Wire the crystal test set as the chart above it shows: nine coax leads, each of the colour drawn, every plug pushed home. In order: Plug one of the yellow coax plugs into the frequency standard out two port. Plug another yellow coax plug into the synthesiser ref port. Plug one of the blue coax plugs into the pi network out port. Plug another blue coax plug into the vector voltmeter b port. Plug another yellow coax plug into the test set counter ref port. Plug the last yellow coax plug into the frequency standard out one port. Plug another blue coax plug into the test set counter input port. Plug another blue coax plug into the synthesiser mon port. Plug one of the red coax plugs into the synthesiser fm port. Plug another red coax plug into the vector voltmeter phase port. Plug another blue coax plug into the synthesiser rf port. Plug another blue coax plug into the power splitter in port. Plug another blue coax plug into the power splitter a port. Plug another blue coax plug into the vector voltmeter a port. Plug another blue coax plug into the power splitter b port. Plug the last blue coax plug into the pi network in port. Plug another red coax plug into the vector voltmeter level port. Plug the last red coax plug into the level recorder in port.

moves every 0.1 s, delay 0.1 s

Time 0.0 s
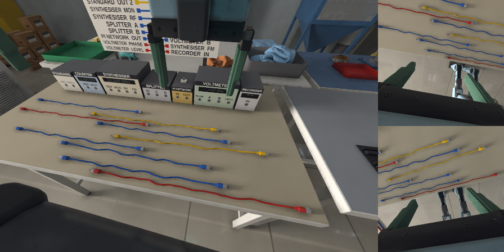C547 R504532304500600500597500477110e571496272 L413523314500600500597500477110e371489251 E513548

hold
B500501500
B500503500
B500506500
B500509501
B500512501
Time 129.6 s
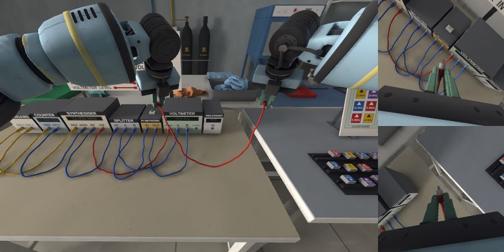C536 R568551354521591536586500449013e606515278 L472551355479591537587500549013e422514291 E500537

R493501503501497502500 L507501502501503498500
R486502505503495505500 L514502505502505496500e502500500
R477504508504491508500 L523504509503509492500
R471505511505488510500 L530505512505512489500
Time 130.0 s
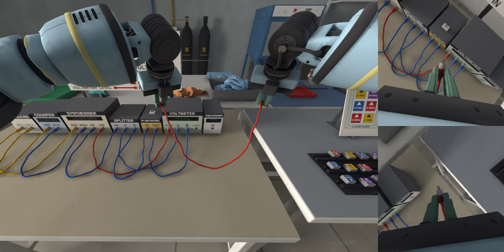C536 R565552355517591539588504452013e606516278 L476552356483591539589497545013e423514291 E500537

R467506512505487511500 L533507513505513488500
R465507512504487512500e497509505 L534508513504513488500
R465510512503487512500 L534510512503513488500
R466514512503487512500 L534513512503513488500
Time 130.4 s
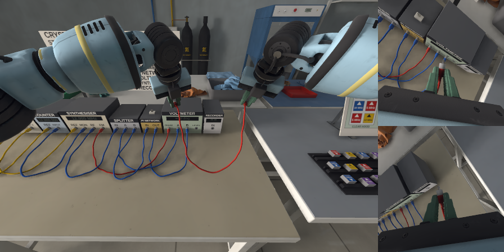C536 R551554360494589546593521470013e606520280 L489554361507589546594479527013e424520293 E500537

R468522513503487513500 L533519513503513487500e505520506
R470530512502488512500 L531528512502512488500
R477539509501490510500 L523538509501510490500
R485547506501493507500 L515547506500507493500
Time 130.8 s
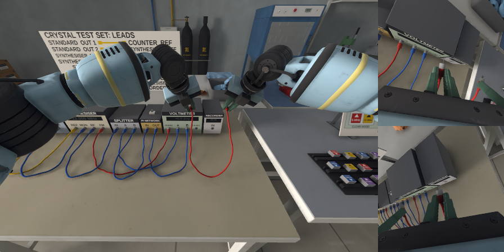C536 R537564366470584546592539489013e603529284 L503563367531584545592462508013e427529296 E500537

R491549504501495505500 L508549504500505495500
R494548503500496504500 L506547502501504496500e499528502
R496541502 L504541502500503497500e498522499
R496534502500499501500 L504534501500502498500
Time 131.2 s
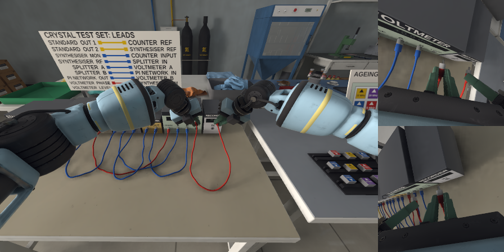C536 R532584368459580543588547498013e603542285 L508584369542580542589454500013e427543297 E500537

R496526502 L504527501
R496522501 L504521501
R498512501 L503512501
hold
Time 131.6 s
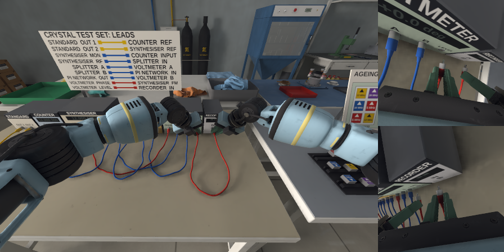C536 R530597369458580543588548499013e602549286 L510596370544580542588452498013e428550296 E500537

hold
hold
hold
R500501503 L498501505
R500502506500499500500 L497502509
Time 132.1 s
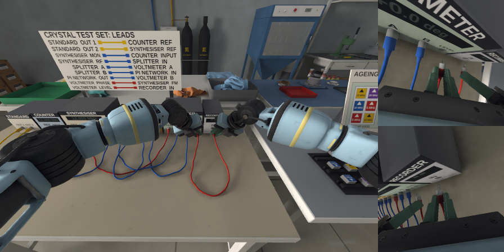C536 R530598369458580543588548498013e601549286 L510597370544580542588453499013e429551296 E500537

R500503507 L497502510
R500502508 L497502510
R500501509 L498501510500499500500
R500500509 L500500509
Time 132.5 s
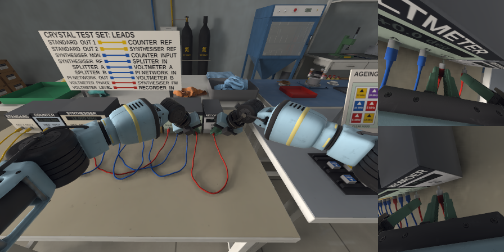C536 R530599372457580543588548499013e599550287 L509598374544580541588453499013e431552297 E500537

R500500509 L500501509
R500501511 L501502511
R500502515 L501502514
R500502518 L501502516
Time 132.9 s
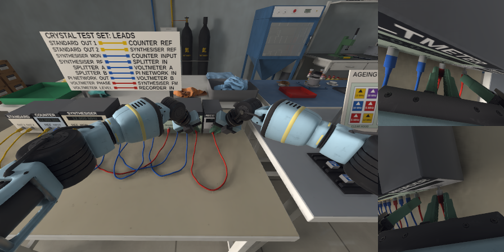C536 R530599375457581541588547499013e596551289 L509598377543580541588453500013e435552298 E500537

R500502519 L502503514
hold
hold
L502503514
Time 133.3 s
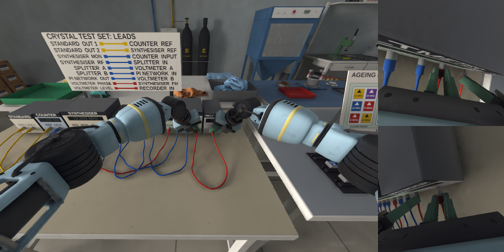C536 R530599376457582539588547499013e594551291 L509598379543581540588453500013e438553299 E500537

L502503515
hold
hold
L501502511
